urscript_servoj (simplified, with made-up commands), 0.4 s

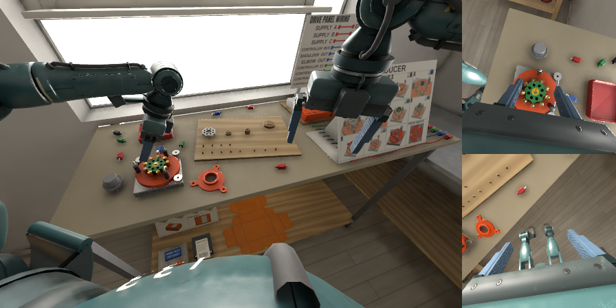R joints 115 30 -92 102 -66 96 -107, 408 -86 219, 0 0 -100, 0 -100 0, 110. L joints 108 55 -108 107 94 -114 -9, 389 346 116, -26 42 -87, 85 53 0, 64. Torso joints 394. Base. Camera 110 21 427, 70 19 -68, 26 -97 0
right: servoj([2.0132, 0.5166, -1.6015, 1.7735, -1.1557, 1.6759, -1.8681])
right: rq_move(0)
left: servoj([1.8937, 0.9653, -1.8916, 1.8672, 1.6473, -1.9836, -0.1644])
left: rq_move(108)
set_torso([0.394])
set_base([0.000, 0.000, 0.0000])

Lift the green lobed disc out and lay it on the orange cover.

right: servoj([2.0131, 0.5165, -1.6011, 1.7729, -1.1549, 1.6761, -1.8685])
left: servoj([1.9206, 0.9259, -2.0418, 1.8637, 1.6461, -1.8479, -0.1462])
set_base([0.000, 0.000, 0.0002])
